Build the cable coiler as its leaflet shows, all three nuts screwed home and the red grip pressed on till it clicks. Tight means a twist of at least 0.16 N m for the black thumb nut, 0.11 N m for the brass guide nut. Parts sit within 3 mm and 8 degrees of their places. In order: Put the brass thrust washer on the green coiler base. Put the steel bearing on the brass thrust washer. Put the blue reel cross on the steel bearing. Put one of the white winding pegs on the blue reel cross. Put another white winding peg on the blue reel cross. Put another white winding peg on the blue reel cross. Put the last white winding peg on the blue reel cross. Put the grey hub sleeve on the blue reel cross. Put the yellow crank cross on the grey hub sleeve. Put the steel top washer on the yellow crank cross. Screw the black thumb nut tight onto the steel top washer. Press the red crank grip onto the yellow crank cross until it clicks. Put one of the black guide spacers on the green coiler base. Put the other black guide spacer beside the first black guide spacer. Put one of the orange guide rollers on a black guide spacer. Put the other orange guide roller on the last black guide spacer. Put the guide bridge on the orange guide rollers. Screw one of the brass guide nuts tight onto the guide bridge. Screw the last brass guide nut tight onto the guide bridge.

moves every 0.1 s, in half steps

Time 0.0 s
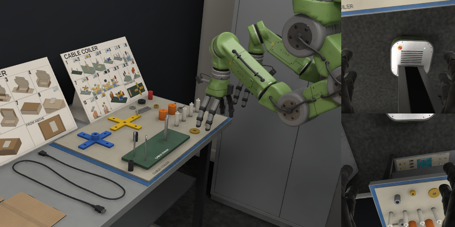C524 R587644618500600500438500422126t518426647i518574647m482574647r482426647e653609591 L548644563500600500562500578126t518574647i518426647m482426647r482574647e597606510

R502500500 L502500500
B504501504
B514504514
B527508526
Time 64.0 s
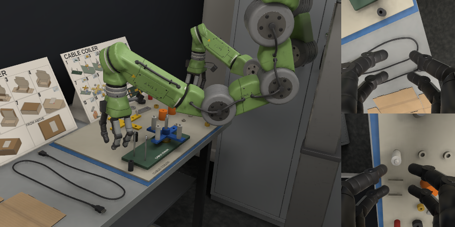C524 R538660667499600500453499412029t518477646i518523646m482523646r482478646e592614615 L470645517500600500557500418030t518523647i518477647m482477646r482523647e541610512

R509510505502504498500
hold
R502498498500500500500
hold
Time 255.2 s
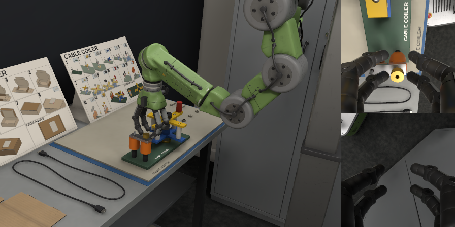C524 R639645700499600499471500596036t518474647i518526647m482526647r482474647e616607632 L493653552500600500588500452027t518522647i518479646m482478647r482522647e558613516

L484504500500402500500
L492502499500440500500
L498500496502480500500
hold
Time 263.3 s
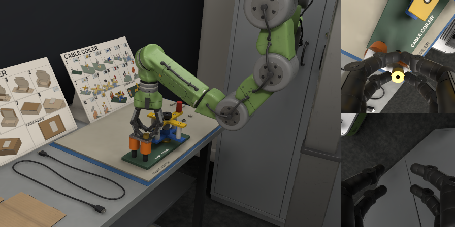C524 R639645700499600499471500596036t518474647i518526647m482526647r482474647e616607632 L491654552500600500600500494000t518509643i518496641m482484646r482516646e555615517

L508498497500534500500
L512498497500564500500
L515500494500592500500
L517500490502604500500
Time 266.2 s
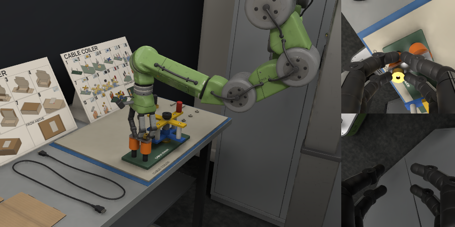C524 R639645700499600499471500596036t518474647i518526647m482526647r482474647e616607632 L487654545500600500448500585003t518511644i518492643m482484646r482517646e557600515

L507494489500436500500i500486504m500494501r500505501
L510496487500408500500m500494501r500504501
L515500488502396500500t500502500m500498500r500502500
L517500490500394500500
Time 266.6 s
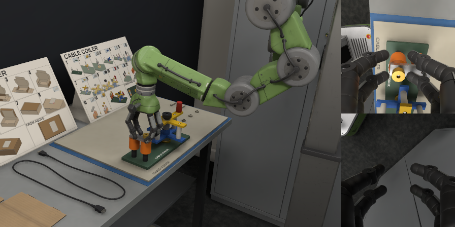C524 R639645700499600499471500596036t518474647i518526647m482526647r482474647e616607632 L489653543500600500408500539026t518521647i518479647m482478647r482522647e560603514

L517500494500394500500
L516500500500394500500
L516500502500394498500r500499500
L515500506500394498500
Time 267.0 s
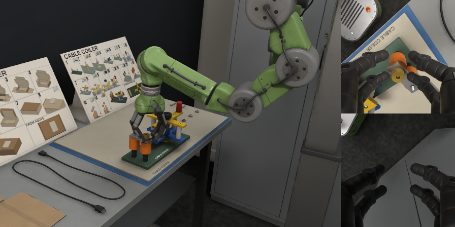C524 R639645700499600499471500596036t518474647i518526647m482526647r482474647e616607632 L493653543500600500408499460027t518521647i518479647m482479646r482522647e562607513

L513500508500394500500
L511500511500394500500
L510500513502394500500
L506500513502394500500
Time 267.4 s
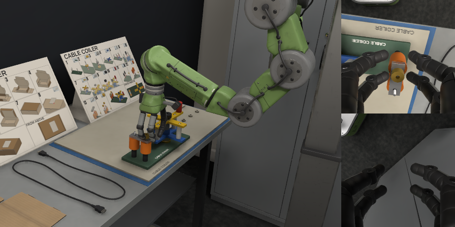C524 R639645700499600499471500596036t518474647i518526647m482526647r482474647e616607632 L496653546499600500466499406027t518522647i518479647m482479646r482521647e562611513

L502500514502394498500
L498500514502394498500
L495500513500394500500
L494498513500394500500
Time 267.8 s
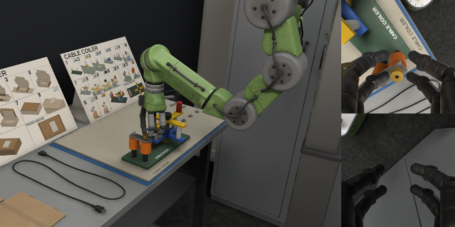C524 R639645700499600499471500596036t518474647i518526647m482526647r482474647e616607632 L495654550500600500545500411027t518522647i518479647m482479646r482521647e560614515

L489498511502396500500
L487500508502396500500e483502508
L484502504500394500500e487498508
L486504500500402500500
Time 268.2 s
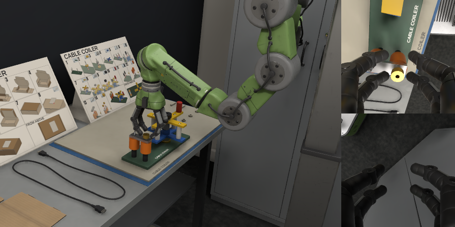C524 R639645700499600499471500596036t518474647i518526647m482526647r482474647e616607632 L492654552500600500595500470027t518522647i518479647m482479646r482521647e556615517

L492504497500438500500
hold
hold
hold
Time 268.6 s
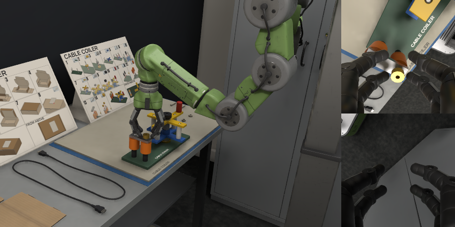C524 R639645700499600499471500596036t518474647i518526647m482526647r482474647e616607632 L491654552500600500600500497027t518522647i518479647m482479646r482521647e555616517

L502498498t500494500i500506500m500505500r500495500
Lt500489500i500510500m500510500r500490500
Lt500497499i500505499m500504499r500495499
Lt500495497i500509496m500510496r500490496
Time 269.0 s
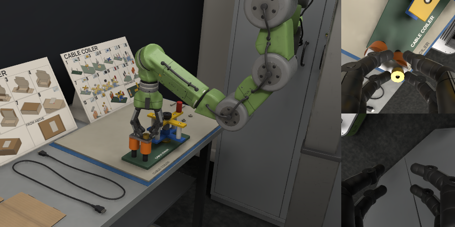C524 R639645700499600499471500596036t518474647i518526647m482526647r482474647e616607632 L491654552500600500600500497013t518515646i518486646m482482647r482517647e555616517

Lt500493496i500512494m500515494r500485493
Li500512495m500516494r500485494
Li500507497
L502498498502504500500i500503499
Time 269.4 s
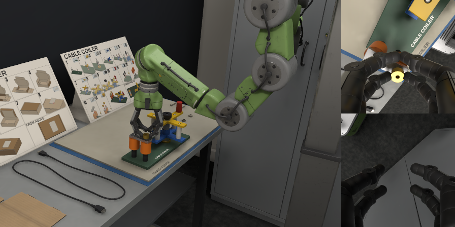C524 R639645700499600499471500596036t518474647i518526647m482526647r482474647e616607632 L491654552500600500600500496000t518508643i518495642m482483646r482516646e555616517

L504498498502516500500
L508498497500534502500
L512498497500564502500
L515500494500592500500r500486494
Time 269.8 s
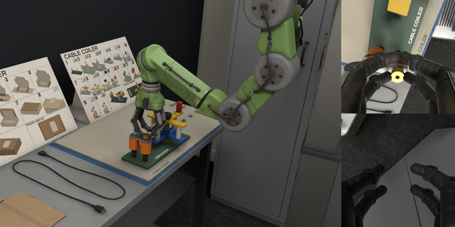C524 R639645700499600499471500596036t518474647i518526647m482526647r482474647e616607632 L493654552500600500592500460000t518508643i518495642m482484646r482515646e557615516

L517500490500604500500
L514500486500606500500
L512498484500606500500
L510498483498606500500
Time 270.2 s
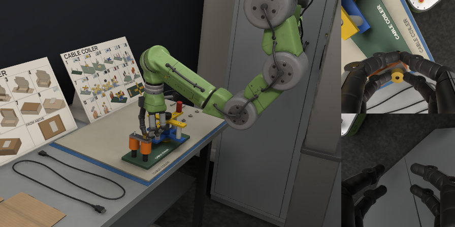C524 R639645700499600499471500596036t518474647i518526647m482526647r482474647e616607632 L495654549500600500534500406000t518508643i518495642m482484646r482515646e560613514

L506500481498606500500
L502500480500606500500
L500498480500604500500
Re500502500 L496500482500604502500e507478495
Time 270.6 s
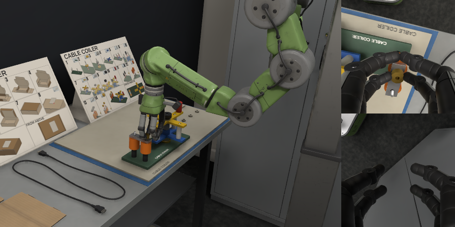C524 R639645700499600499471500596036t518474647i518526647m482526647r482474647e616607632 L495654546500600500456500410000t518508643i518495642m482484646r482515646e562610513

L492500483500606502500
L490498485500606500500
L488498487498606500500
L487500490498606502500
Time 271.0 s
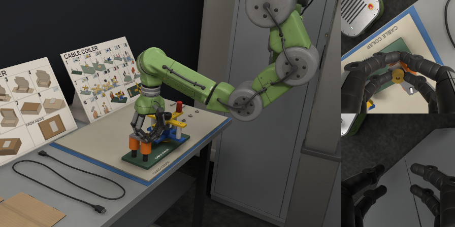C524 R639645700499600499471500596036t518474647i518526647m482526647r482474647e616607632 L492654543500600500405500470000t518508643i518495642m482484646r482516646e562606513

L485500494500606502500
L485498496500606502500
L486498500500606502500
L486500504500606500500
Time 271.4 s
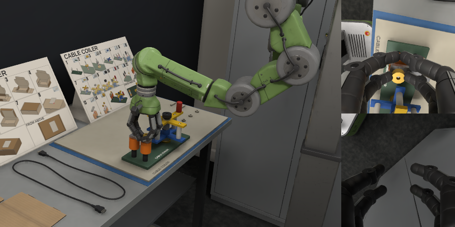C524 R639645700499600499471500596036t518474647i518526647m482526647r482474647e616607632 L489654544500600500412500548000t518508643i518495642m482485646r482516646e560603514

L489500507500606500500
L491498509500598502500
L497498506500562502500
hold
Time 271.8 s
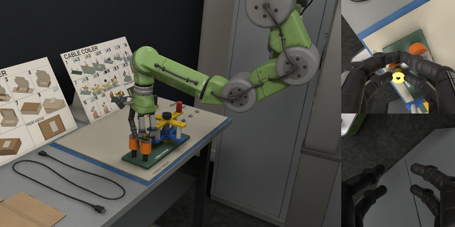C524 R639645700499600499471500596036t518474647i518526647m482526647r482474647e616607632 L487654546500600500452500588000t518508643i518495642m482485646r482516646e557600515

L502500498500504500500
hold
hold
hold
Lt500500499i500501500m500511496r500486495
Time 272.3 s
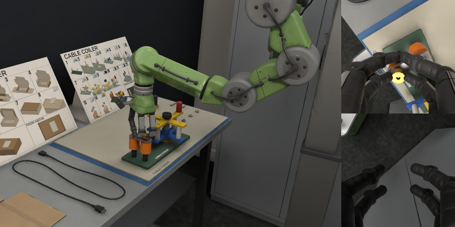C524 R639645700499600499471500596036t518474647i518526647m482526647r482474647e616607632 L487654546500600500453500588000t518508643i518495642m482485646r482516646e557600515

L504498498502496500500t500505501i500494502m500504498r500494498
L503496496502482500500t500511503i500486504m500496500r500502500
L505494491500466500500t500512503i500484504m500494501r500505501
L509494489500436500500t500508502m500494501r500505501
